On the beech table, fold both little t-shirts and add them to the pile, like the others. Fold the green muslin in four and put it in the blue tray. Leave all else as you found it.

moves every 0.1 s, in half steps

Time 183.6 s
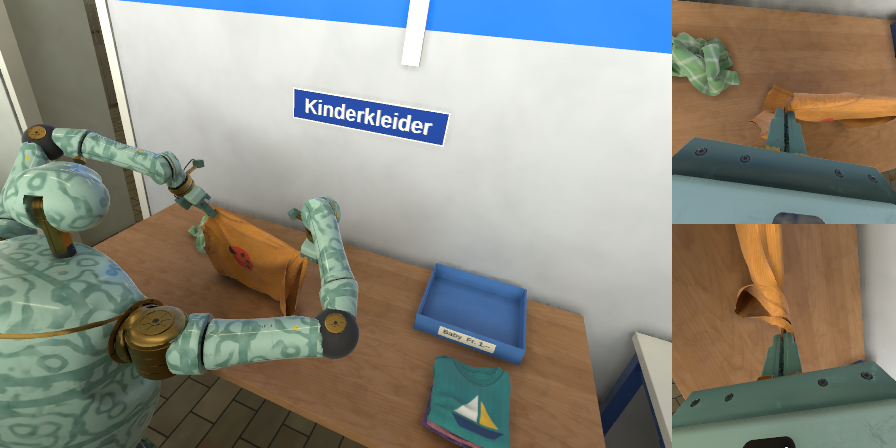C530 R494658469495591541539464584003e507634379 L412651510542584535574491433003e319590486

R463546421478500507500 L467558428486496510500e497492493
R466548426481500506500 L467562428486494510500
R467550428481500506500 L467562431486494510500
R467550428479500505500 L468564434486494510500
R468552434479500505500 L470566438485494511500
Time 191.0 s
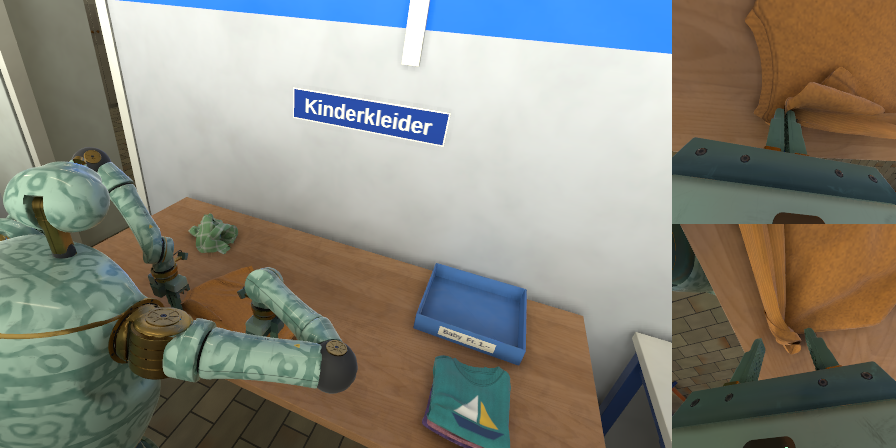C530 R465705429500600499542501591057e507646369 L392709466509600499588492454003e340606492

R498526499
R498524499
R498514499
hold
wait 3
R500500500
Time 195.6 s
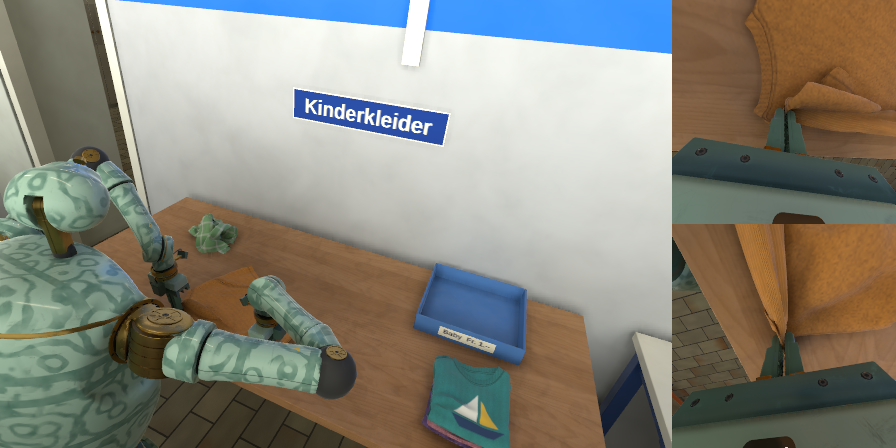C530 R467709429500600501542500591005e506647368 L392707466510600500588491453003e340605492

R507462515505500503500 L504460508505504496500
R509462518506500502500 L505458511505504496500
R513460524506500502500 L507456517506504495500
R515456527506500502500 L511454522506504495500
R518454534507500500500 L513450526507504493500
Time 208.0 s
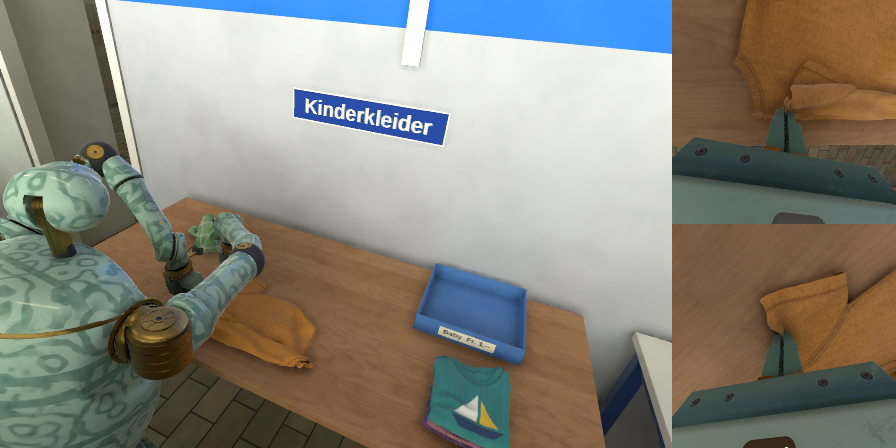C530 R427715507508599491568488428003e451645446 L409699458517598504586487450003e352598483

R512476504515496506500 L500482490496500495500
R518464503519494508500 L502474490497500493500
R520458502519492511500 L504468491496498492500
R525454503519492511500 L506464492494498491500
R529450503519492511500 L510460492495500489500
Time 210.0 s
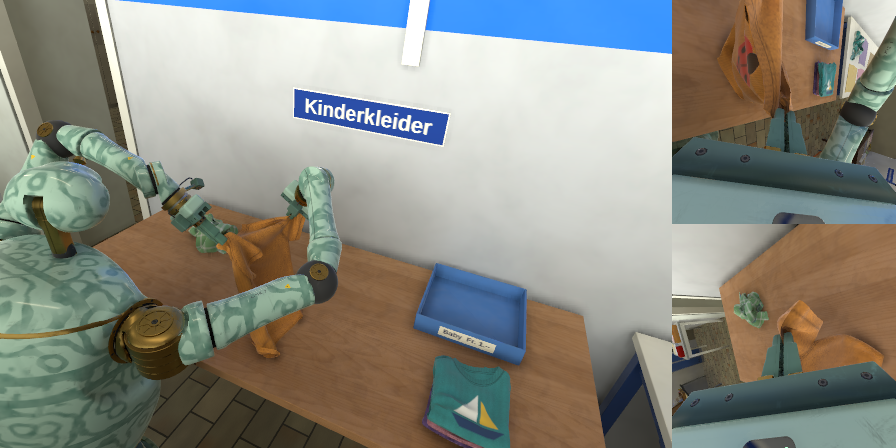C530 R473643506462576553577557473003e497629410 L438633450571570493557436449003e332585480

R528420498518490510500 L528422495498504482500
R523424499516492509500 L524424497500506483500
R517426500515492506500 L520426499500504486500e499496497
R513430502514492505500 L514430500499504487500e499494494
R512432501511494505500 L510434500499504487500
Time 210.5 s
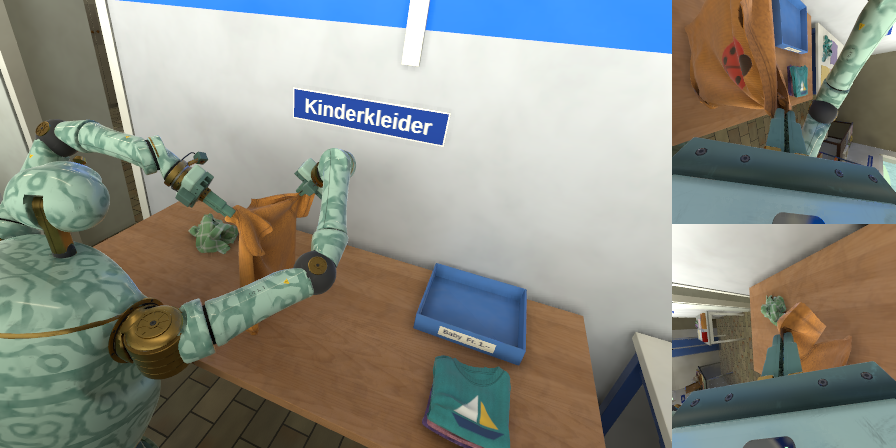C530 R480622506452564560574566488003e495623411 L444613449580559490546429447003e333584479

R510438502511494505500 L509436501498504489500
R509438504511494505500 L508440503500504490500
R507440505509494504500 L507442500500504490500
R507442505508494503500 L504442501501502491500
R505444503509496501500 L503446502500502493500
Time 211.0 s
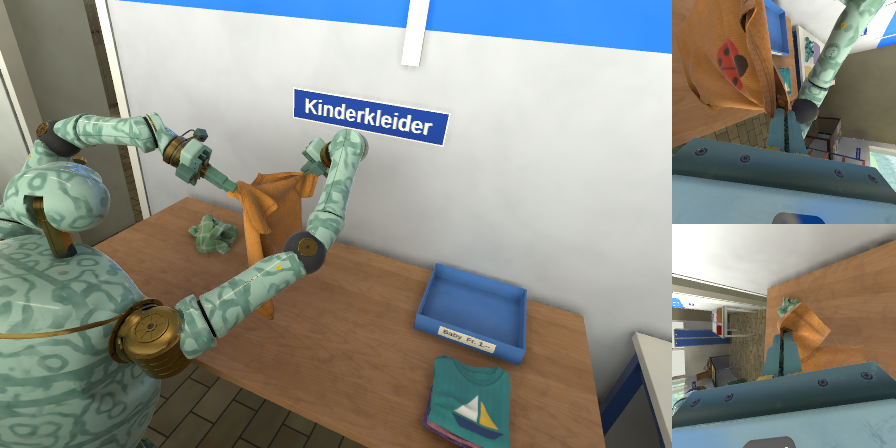C530 R482606507446557562571570498003e488614417 L447597450584552487538425446003e333584479

R503450502507496500500 L503450502500502493500
R502472501504498501500 L503470499
hold
hold
R501498498 L499498497500502500500
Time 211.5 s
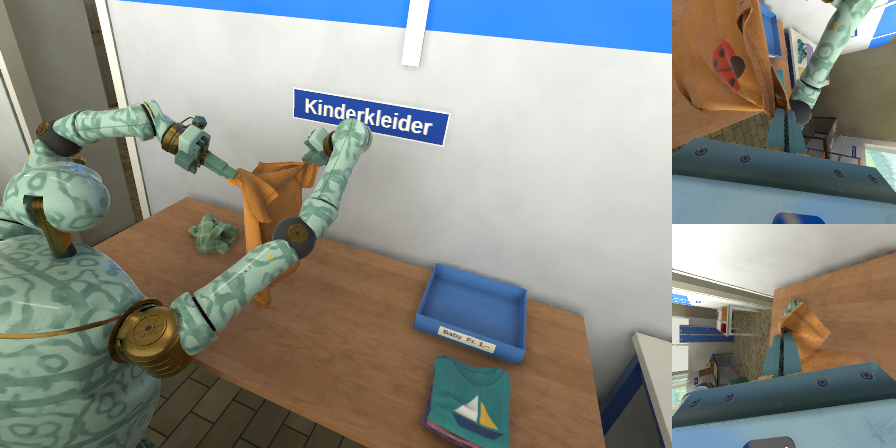C530 R483600508445554563571570502003e484609420 L447590451586549486535424445003e334584479

L498498499
hold
hold
hold
hold
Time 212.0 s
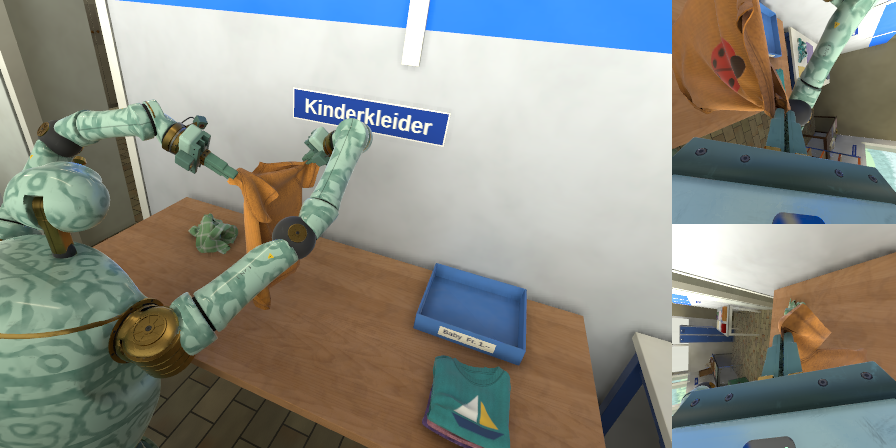C530 R483600508445554563571570502003e484609420 L447590451586550486535424445003e335584479

hold
hold
hold
hold
hold
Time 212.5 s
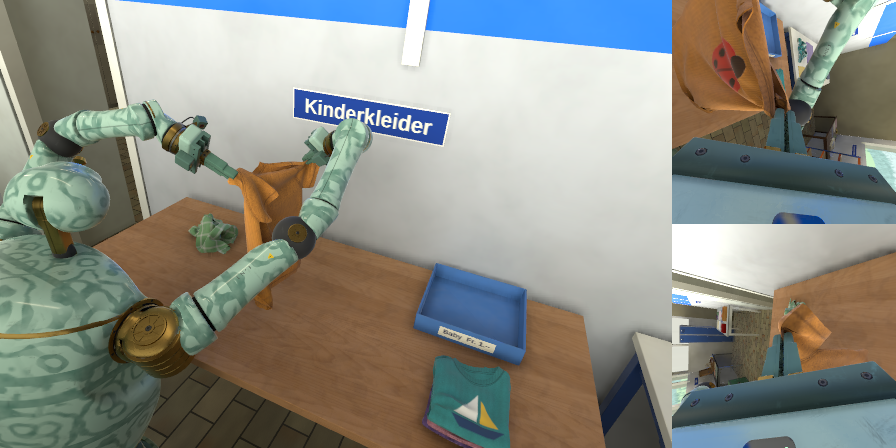C530 R483600508445555563571570502003e484609420 L447590451586550486535424445003e335584479

hold
hold
hold
hold
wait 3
Re498506510
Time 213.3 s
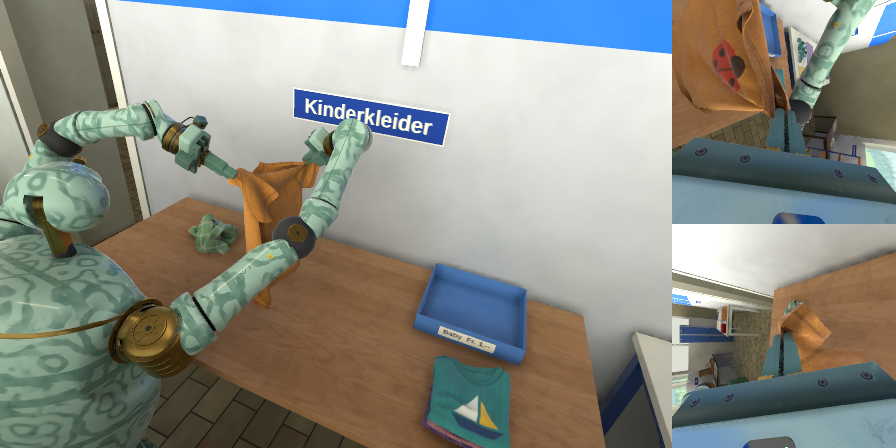C530 R483600508445554563571570502003e484609420 L447590451586550486535424445003e335584479

hold
Re496512512
R498496499
Re491510516 Le500500500
hold
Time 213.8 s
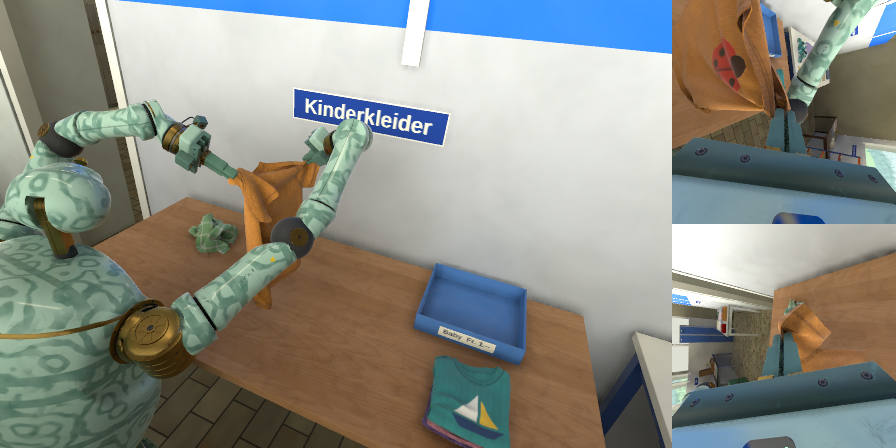C530 R483600508444554563571570502003e482611423 L447590451586550486535424445003e335584479

Re493512514
R485496507e486512520 L484496506e500498500
R446488526e474520533 L443488526e444504517
R428488533 L427486532
R469492510 L469494510
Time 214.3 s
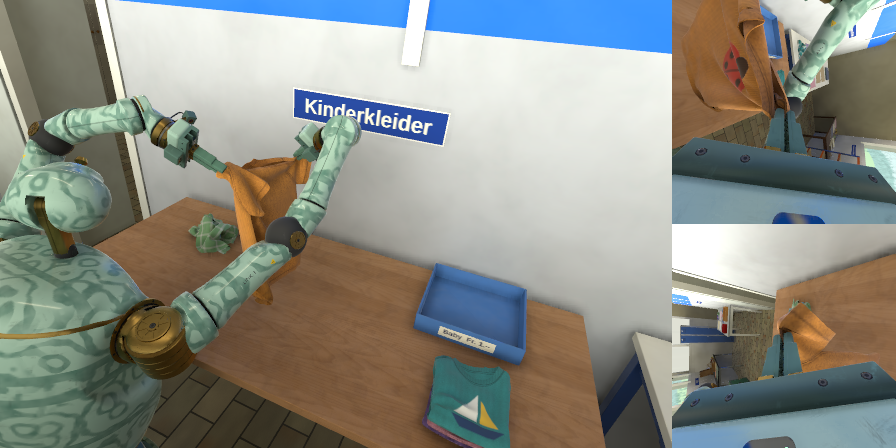C530 R474598512444555562571570502003e478614428 L438588455586549486534424445003e326585482

R525504485 L526506484
R554510474 L554512474
R550510476 L550510476
R538506480 L538506480
R538506477 L538506477
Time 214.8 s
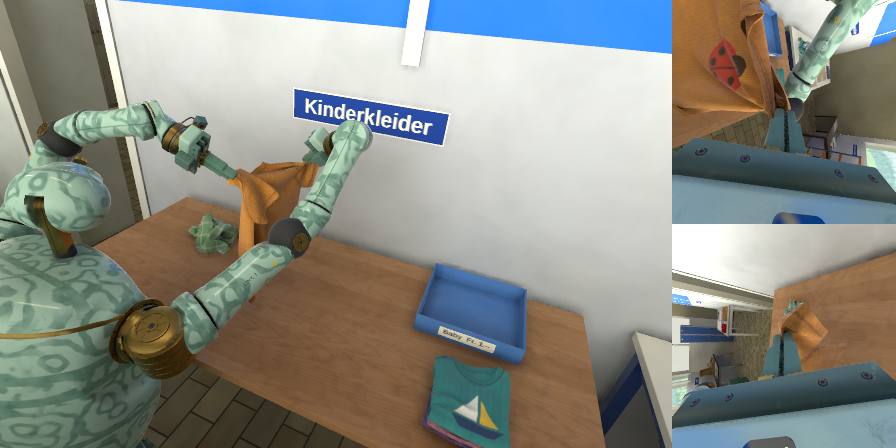C530 R483600508444554562571570502003e480613425 L448590451585550486535424445003e335584479

R543508476 L543508476
R548508477 L546510479
R545506480500502500500e488446482 L544508479
R525504488e487458486 L525504485
R491496503e507516507 L489496502
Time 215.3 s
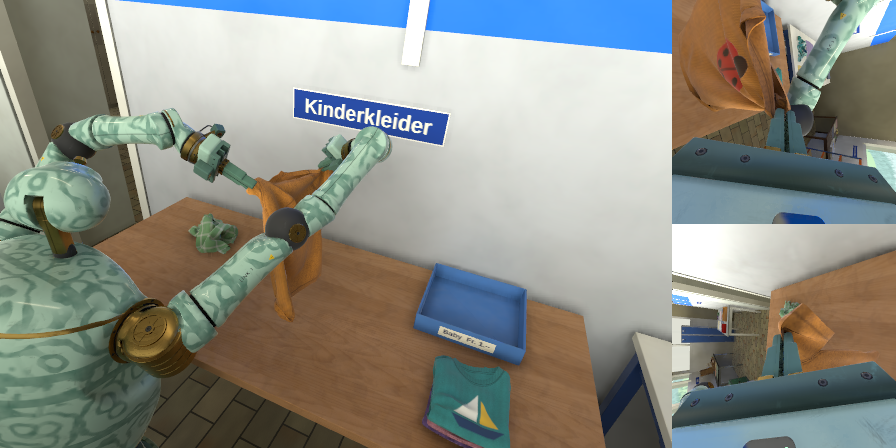C530 R494602503444554563571571502003e480604421 L459593445586550486535424445003e345584475

R463492515 L460490516
R454490521 L451488522
R452490520 L453490519
R454488517 L456490518
R454490517 L455490520
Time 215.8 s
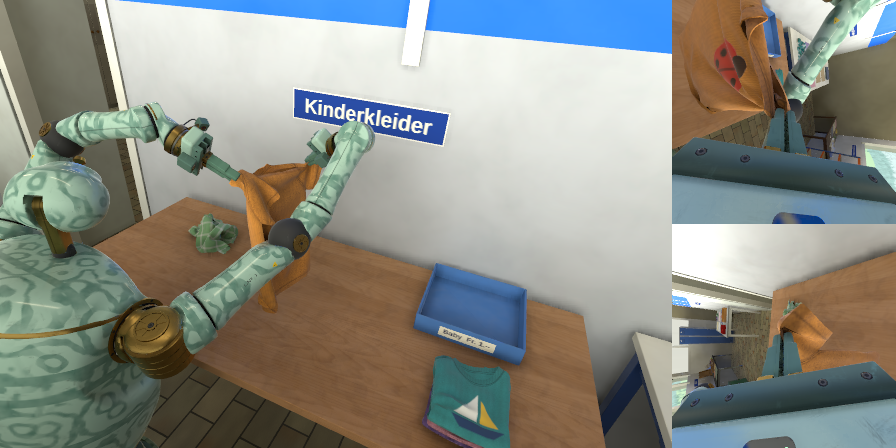C530 R483600508445555563571570501003e480614426 L448590450586549486535424445003e335584479

R455490520 L455490520
R454490521 L455490520e457502509
R455488520 L455490520
R463490515 L463492515
R497498501 L496498499
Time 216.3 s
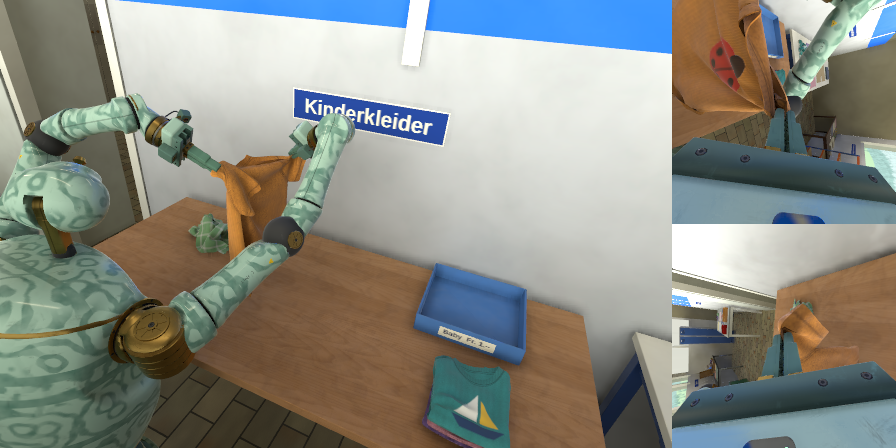C530 R471598513445555563571570501003e477615429 L436588456586549486534424445003e324586482

R530506484 L530504484
R549508475 L549508475
R549508475 L549508475
R542506478 L542508478
R539508479 L539506479
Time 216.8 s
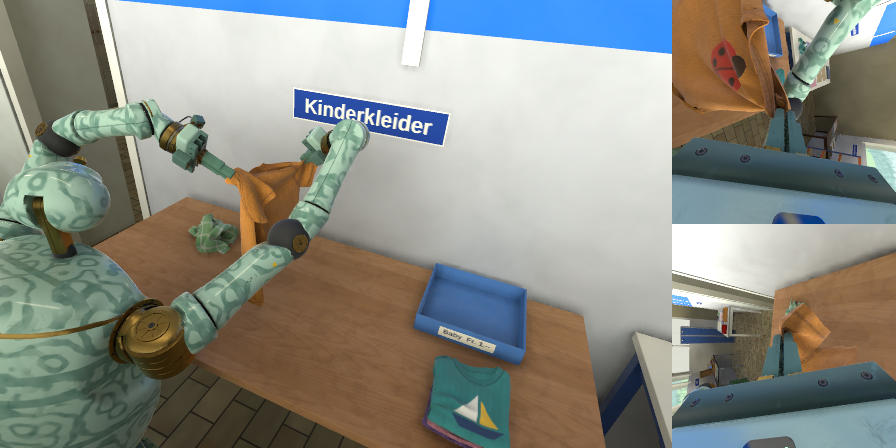C530 R481600509444554563571571502003e480614426 L446590452585550486535424445003e334584479

R545508477 L543508476
R546506479 L546508476
R545506477 L545508477
R538506480e484440481 L538506480
R508500496e494478498 L505500496
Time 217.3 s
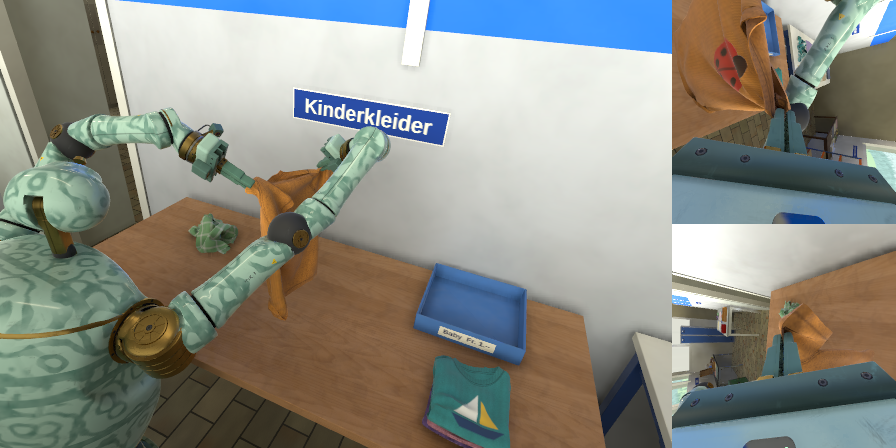C530 R494603503444554563571571502003e480605422 L459593446585550486535424445003e345584475

R469492513e509540516 L466492513e467494509
R447490524 L447488524e449496518
R442488523 L444486525
R446488521 L446488521
R448488522 L449488521
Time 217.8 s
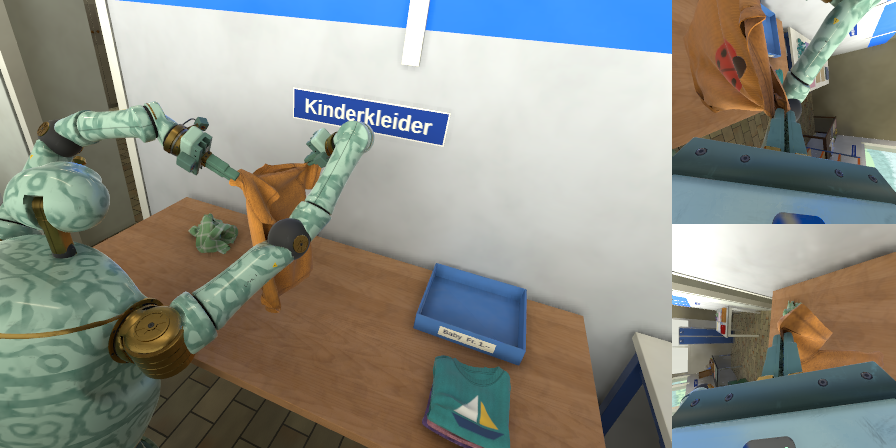C530 R483600508445555563571570501003e480614426 L447590451586549486534424445003e334584479

R447488524 L448490522
R447488524 L448488522
R459490518 L459490518
R510500492 L510502492
R568512465 L567514466
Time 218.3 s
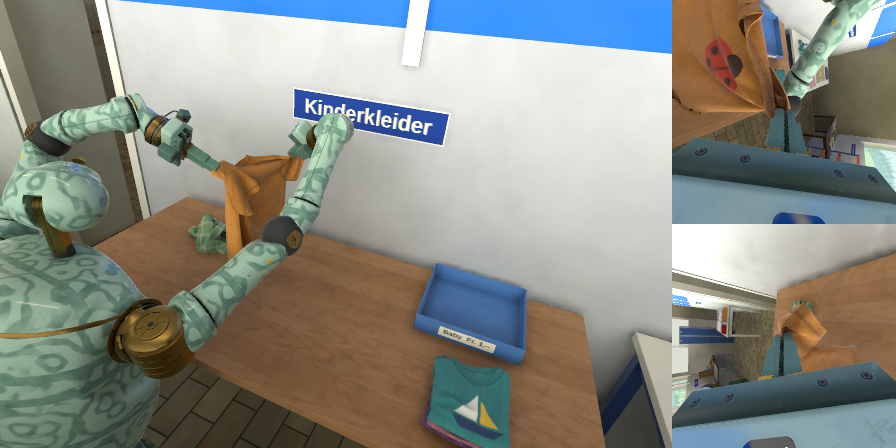C530 R473598512445555563571570501003e477615429 L438588455586549485534424445003e326586482

R602518451 L600520450
R601518453 L600518450e586486460
R535504481 L535504481
R457486516 L459486518
R436484529 L436482529
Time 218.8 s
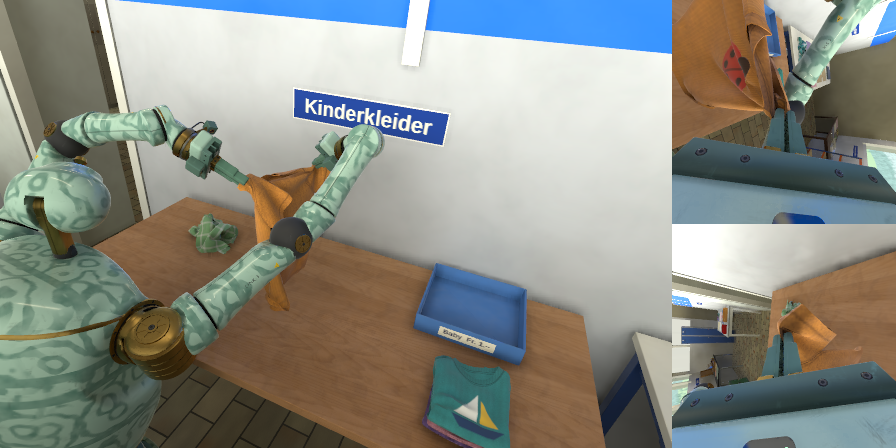C530 R487601506445554563571571502003e480612425 L451591449586550486535424445003e338584478

R464492517 L465490515
hold
hold
hold
hold
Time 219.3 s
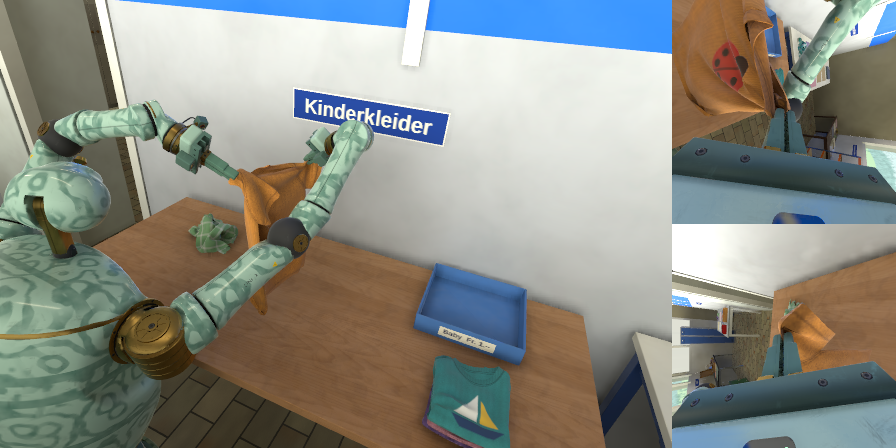C530 R483600508445554563571570502003e480613426 L448590450586550486535424445003e335584479

hold
hold
R501498496
R499498497 L499498497
hold
